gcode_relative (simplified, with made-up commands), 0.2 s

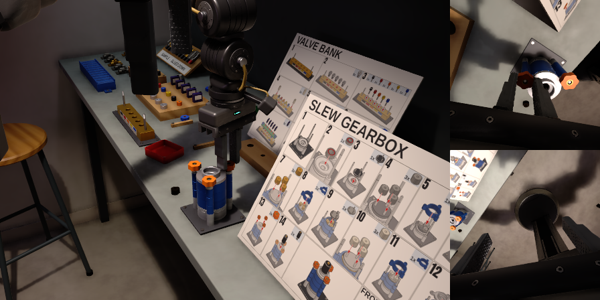R 366 -19 444, 0 0 -100, -25 -97 0, 110. L 458 379 120, 0 0 -100, -76 -65 0, 25. Camera 385 -447 567, 7 89 -46, 100 -9 -1

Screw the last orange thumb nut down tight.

T2 G91 G1 X0.0 Y0.0 Z0.0 A0.0 B0.0 C-24.0 S0.0
